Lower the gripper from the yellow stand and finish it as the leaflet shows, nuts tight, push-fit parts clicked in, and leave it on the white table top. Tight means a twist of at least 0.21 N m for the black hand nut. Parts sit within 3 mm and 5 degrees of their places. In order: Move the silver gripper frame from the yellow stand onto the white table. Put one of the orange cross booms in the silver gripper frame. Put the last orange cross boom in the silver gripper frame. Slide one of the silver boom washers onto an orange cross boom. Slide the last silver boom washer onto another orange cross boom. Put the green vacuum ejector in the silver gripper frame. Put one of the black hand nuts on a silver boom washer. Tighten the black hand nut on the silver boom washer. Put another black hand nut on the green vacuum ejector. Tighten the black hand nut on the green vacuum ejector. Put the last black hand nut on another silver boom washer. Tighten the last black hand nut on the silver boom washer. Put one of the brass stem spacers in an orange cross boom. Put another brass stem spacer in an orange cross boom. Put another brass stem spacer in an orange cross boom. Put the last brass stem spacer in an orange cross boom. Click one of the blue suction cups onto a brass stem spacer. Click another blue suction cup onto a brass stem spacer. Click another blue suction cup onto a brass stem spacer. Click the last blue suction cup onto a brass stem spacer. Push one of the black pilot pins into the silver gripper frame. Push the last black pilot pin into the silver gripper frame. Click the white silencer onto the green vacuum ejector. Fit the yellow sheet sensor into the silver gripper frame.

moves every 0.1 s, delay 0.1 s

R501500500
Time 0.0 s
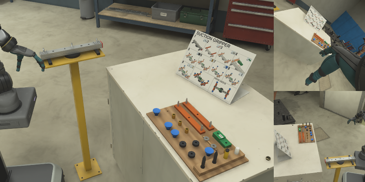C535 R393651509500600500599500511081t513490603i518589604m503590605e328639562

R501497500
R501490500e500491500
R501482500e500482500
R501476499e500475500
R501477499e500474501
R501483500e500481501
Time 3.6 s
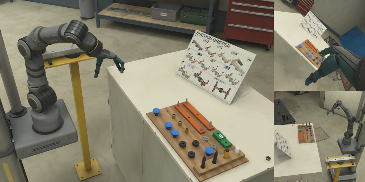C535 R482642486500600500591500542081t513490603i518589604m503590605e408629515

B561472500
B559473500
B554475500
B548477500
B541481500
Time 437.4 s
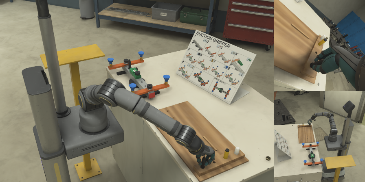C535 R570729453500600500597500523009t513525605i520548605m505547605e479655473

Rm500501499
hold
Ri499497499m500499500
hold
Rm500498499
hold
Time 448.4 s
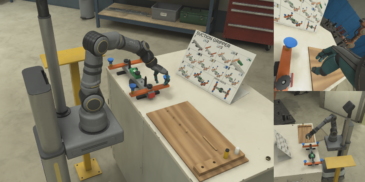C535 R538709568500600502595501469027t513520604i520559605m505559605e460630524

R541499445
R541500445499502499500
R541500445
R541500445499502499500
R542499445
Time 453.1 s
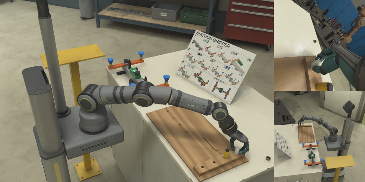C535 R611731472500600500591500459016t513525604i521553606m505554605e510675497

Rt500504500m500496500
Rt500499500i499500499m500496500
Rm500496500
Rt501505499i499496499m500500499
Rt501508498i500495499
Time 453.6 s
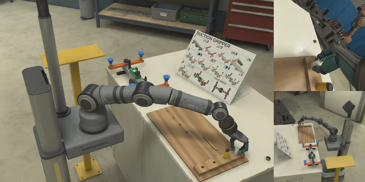C535 R611731472500600500591500459014t513524605i520551605m506550605e510675497

Rt501507499i500495500m500501500
Rt500505499m500499500
hold
hold
R500487501
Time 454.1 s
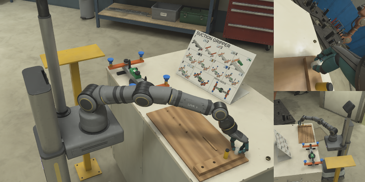C535 R611731472500600500591500459012t512526605i521550606m506551605e510675497

R499474503
R495457511500498500500
R489449520500497500500
R484445529500496500500e479456506
R480448536500496500500t502505499
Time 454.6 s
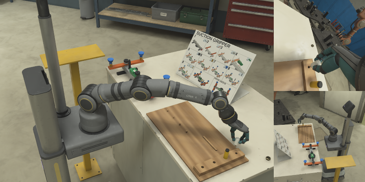C535 R608714478500600500592500462012t512526605i521550606m506551605e506664499

R476460544500496500500
R472473552500496500500i498495498m500498499
R469486558500496501500
R468494560500496501500
R467499560500496501500m500499500
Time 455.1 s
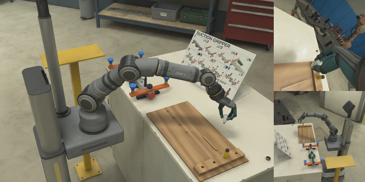C535 R596703500501600500595499468012t512526605i520550606m506551605e493645507

R467500560500496501500
R467500560500496501500
R468500560501496501500
R468500560501496500500
R468500560501496500500
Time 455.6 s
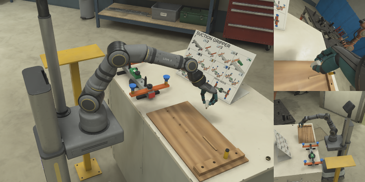C535 R582703526501600500596499473012t512526605i520550606m506551605e481636516

R467500560500496501500
R467500559500496501500
R466500559500496501500
R465500558500496500500
R464500558500496500500
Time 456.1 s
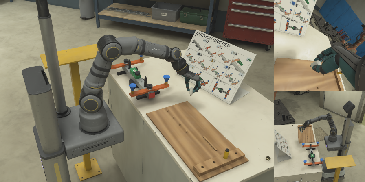C535 R567703551500600500598499479012t512526605i520550606m506551605e473633523

R463500557500496500500
R462500556500496501500
R460500555500496501500
R459499554500496501500
R458499554500496500500e498501508
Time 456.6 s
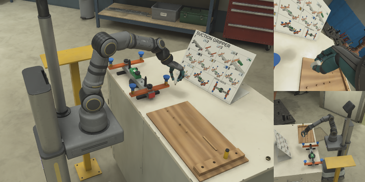C535 R550703576500600500599500485012t512525605i520550606m506551605e468632527

R458500553500496500500
R457500551500496500500
R456500551501496501500
R455500550501496501500
R455500550500496501500
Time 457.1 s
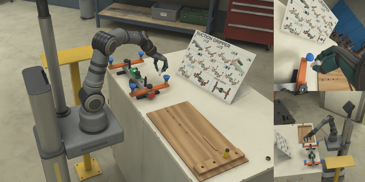C535 R531703598500600500600500490012t512525605i520550606m506551605e468633532

R455500550500496500500
R455500550500496500500
R454500550501496500500
R454503550501496500500
R456508548500496500500
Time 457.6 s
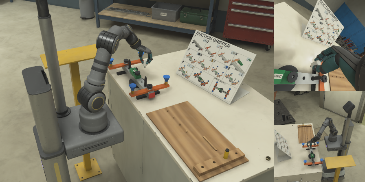C535 R511703620500600500600500496012t512525605i520550606m506551605e471638543

R461515542500496500500
R467520535
R478522524501498501500
R488520513
R496514505
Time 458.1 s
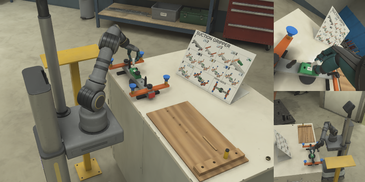C535 R497711634500600500600500500012t512525605i520550606m506551605e471645555

Re504503503
R500502500
hold
hold
hold
hold
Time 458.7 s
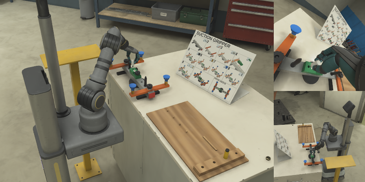C535 R497713635500600500600500500012t512525605i520550606m506551605e472646556

hold
hold
hold
hold
hold
R501499498
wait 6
R502504499501500500500
R502509499502500500500
R502511499
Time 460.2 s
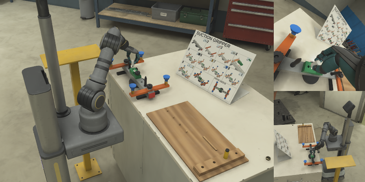C535 R497714635500600501600500500012t512525605i520550606m506551605e472646556

R501509499
R501507499501500500500
R501507499
hold
hold
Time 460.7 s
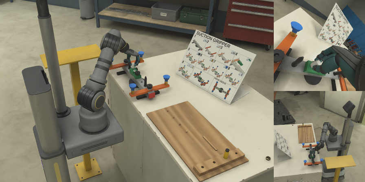C535 R497718635500600502600500500012t513525605i520550606m506551605e473646556

hold
hold
R501504499t502511497i499493498m499497499
R501508499t503519494i498489496m499494497
R501512499t503523491i498487495m499491496
R501511499i498486494
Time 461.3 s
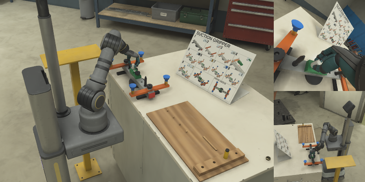C535 R497720635500600502600500500010t513527604i520549606m505550604e473647557

R501509499t503522491i497486494
hold
hold
hold
R501502499
R501497499
